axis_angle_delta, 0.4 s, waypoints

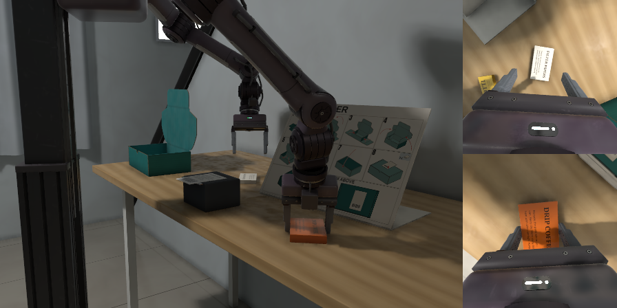R 474 -250 18, 10 32 -94, 96 -29 0, 75. L 455 292 99, -6 -34 -94, -99 17 0, 94. Base. Camera 174 -1094 329, 15 97 -17, 99 -16 0

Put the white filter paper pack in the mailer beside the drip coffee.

right position: 0.0 0.0 0.0; rotation: -0.40 -0.91 -0.03 0.1; gripper: 7.1
left position: -0.3 -0.5 -1.1; rotation: -0.02 0.05 -1.00 1.0; gripper: 9.0
base: 0.0 0.0 0.0
